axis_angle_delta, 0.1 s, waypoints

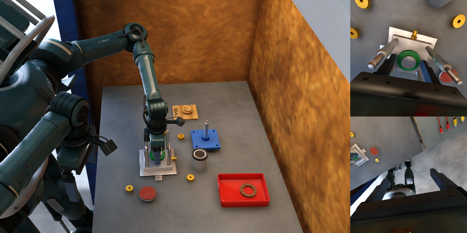R 299 -186 366, 0 0 -100, 0 -100 0, 110. L 387 215 49, -1 0 -100, 26 -96 0, 68. Base. Camera 610 -768 1105, -12 74 -66, 98 17 2

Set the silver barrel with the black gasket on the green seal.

left position: 0.0 0.0 2.1; rotation: -0.36 0.38 0.85 0.5
base: 0.0 0.0 0.0
